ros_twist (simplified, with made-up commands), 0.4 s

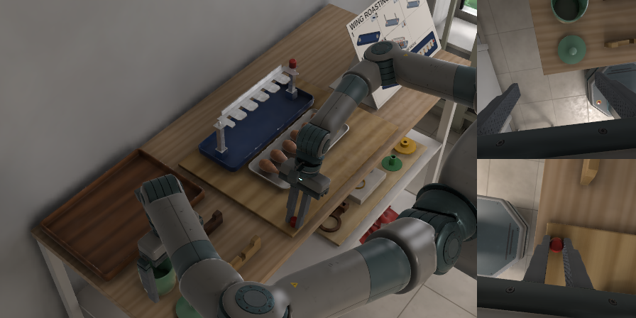R 473 106 30, -1 26 -97, 100 1 -1, 22. L 479 523 242, 0 0 -100, 0 -100 0, 128. Base. Camera -166 1007 1415, 47 -51 -72, -75 -66 -3

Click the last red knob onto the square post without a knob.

right_twist: {linear: {x: 0.008, y: -0.003, z: 0.016}, angular: {x: 0.00, y: 0.00, z: -0.03}}
right_gripper: {position: 0.000}
left_twist: {linear: {x: 0.000, y: 0.000, z: 0.000}, angular: {x: 0.00, y: 0.00, z: 0.00}}
left_gripper: {position: 0.128}
cmd_vel: {linear: {x: 0.000, y: 0.000}, angular: {z: 0.000}}
